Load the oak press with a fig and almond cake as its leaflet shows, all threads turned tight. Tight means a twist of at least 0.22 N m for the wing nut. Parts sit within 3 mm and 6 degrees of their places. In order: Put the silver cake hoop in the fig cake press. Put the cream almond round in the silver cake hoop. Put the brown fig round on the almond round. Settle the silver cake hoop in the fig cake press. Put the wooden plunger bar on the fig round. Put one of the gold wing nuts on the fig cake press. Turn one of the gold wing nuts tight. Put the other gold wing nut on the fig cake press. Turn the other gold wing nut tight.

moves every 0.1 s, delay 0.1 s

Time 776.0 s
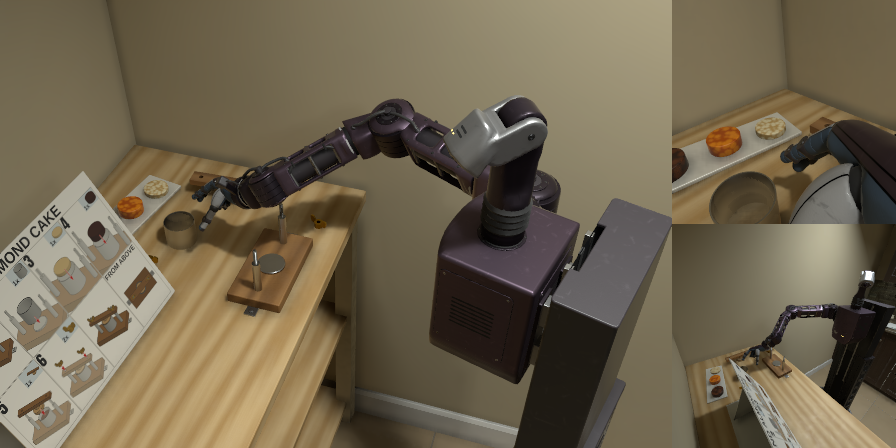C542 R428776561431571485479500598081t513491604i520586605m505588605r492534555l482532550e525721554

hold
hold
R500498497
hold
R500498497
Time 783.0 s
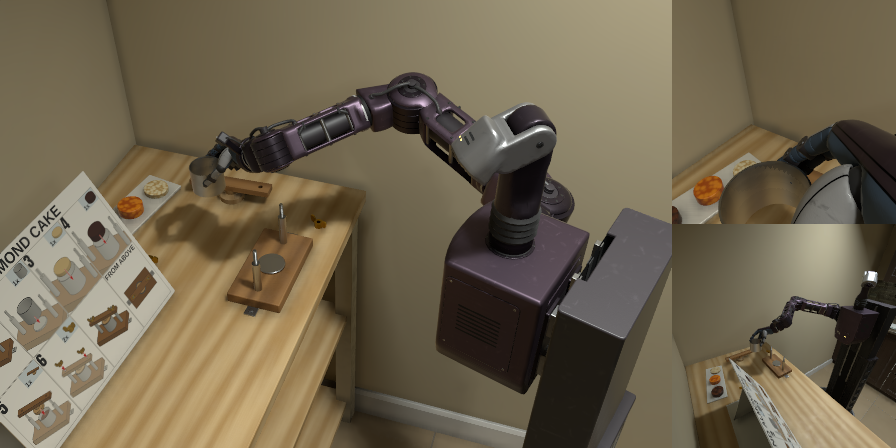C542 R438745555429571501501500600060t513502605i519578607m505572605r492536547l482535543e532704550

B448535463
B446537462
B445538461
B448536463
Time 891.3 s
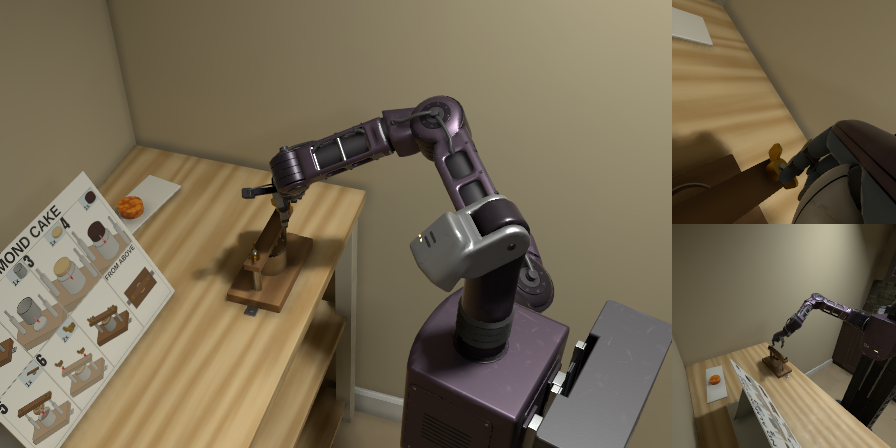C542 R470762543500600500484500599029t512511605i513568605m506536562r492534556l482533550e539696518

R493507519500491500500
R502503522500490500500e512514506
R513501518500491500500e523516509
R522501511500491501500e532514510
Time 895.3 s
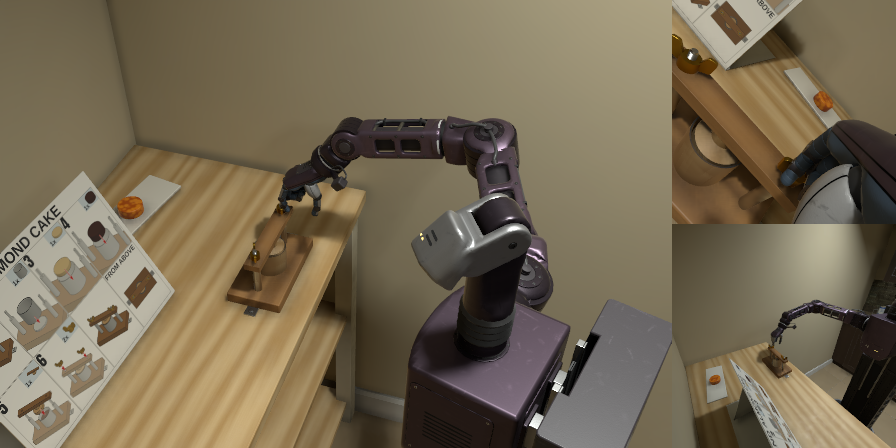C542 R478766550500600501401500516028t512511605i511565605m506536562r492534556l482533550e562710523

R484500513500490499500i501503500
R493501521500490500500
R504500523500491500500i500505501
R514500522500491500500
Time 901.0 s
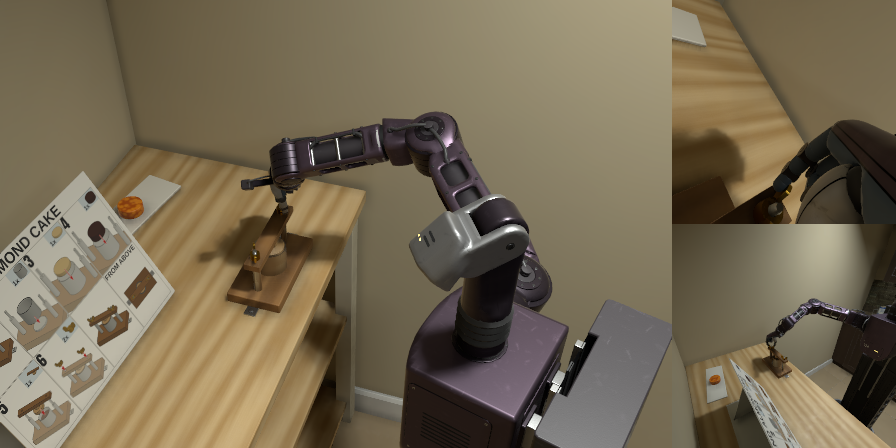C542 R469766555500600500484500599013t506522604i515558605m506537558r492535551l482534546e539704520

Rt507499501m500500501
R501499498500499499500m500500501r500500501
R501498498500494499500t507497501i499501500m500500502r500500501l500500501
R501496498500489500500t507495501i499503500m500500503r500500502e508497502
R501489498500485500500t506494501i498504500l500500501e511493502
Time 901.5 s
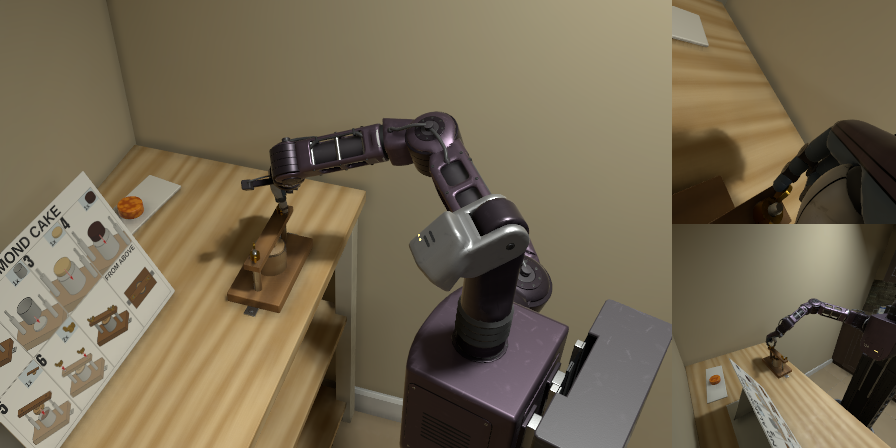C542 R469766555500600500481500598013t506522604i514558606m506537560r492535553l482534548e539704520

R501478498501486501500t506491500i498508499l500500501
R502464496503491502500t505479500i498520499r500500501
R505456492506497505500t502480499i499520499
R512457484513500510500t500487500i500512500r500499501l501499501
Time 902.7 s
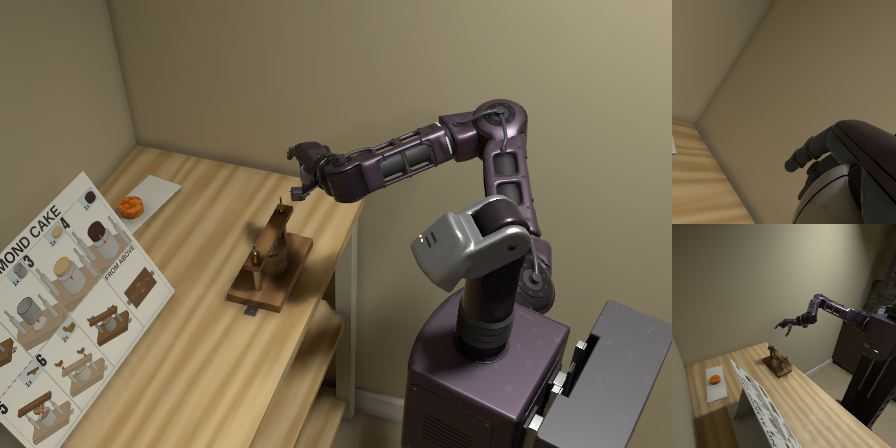C542 R479739543468586539472452583049t513498605i512581605m506537562r492534555l482533550e565699521

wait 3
R500500499
R500501499
hold
hold
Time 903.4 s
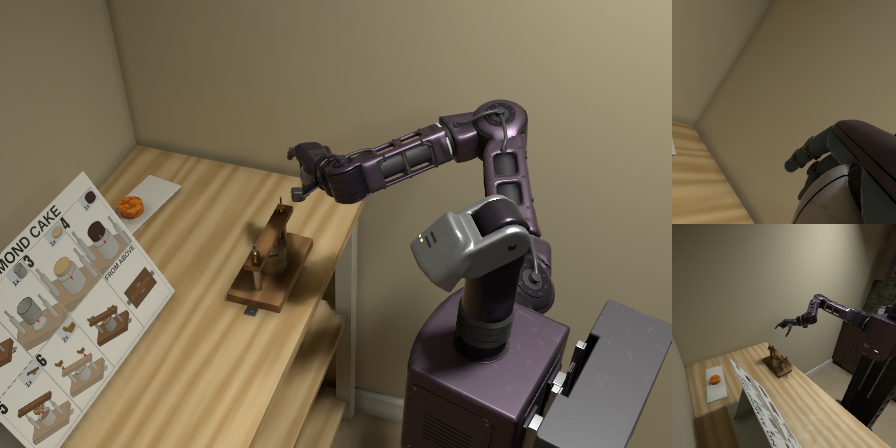C542 R479739543468586539472452583049t513498605i512581605m506537562r492534555l482533550e565700522

hold
hold
hold
hold
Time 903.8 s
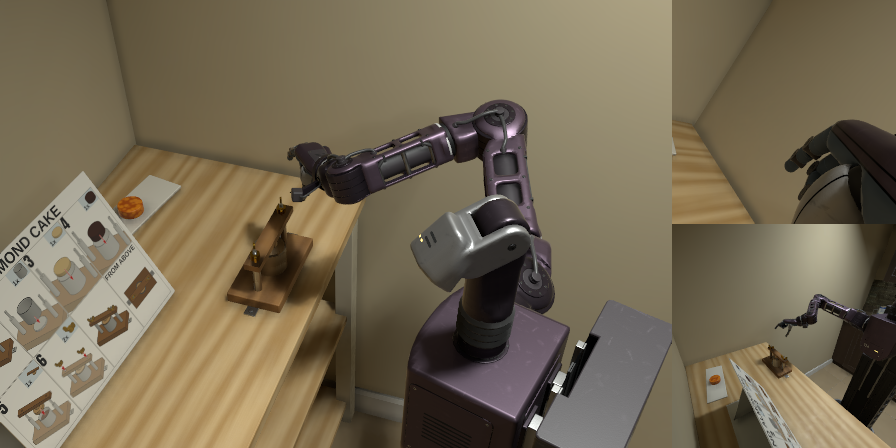C542 R479739543468586539472452583049t513498605i512581605m506537562r492534555l482533550e565700522

hold
hold
hold
hold
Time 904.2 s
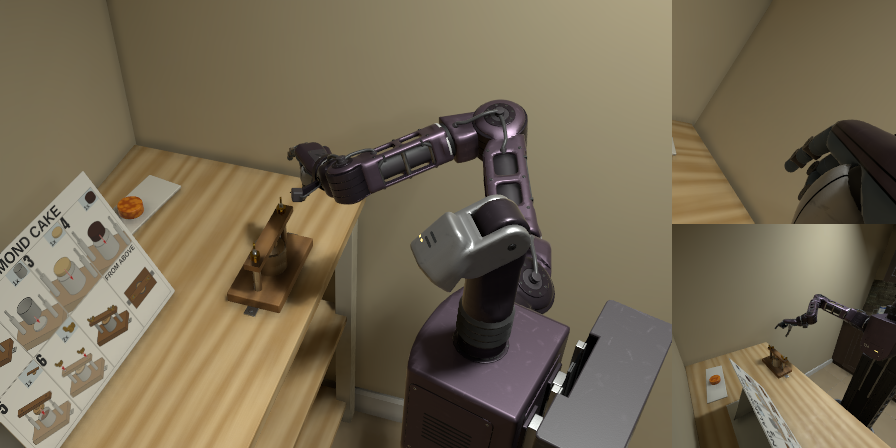C542 R479739543468586539472452583049t513498605i512581605m506537562r492534555l482533550e565700522

done
